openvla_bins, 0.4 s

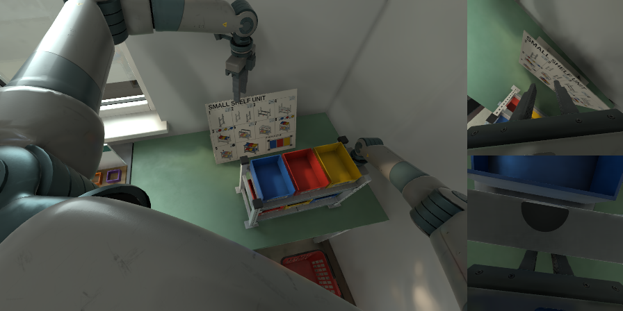R 490 107 940, 0 53 85, -25 -82 51, 27. L 24 -234 759, 0 52 85, 45 -76 46, 43. Base. Head 27 58. Camera 871, 0 -53 -85

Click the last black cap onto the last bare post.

128 118 112 128 128 128 0 128 128 128 128 128 128 85 128 128 128 128 128
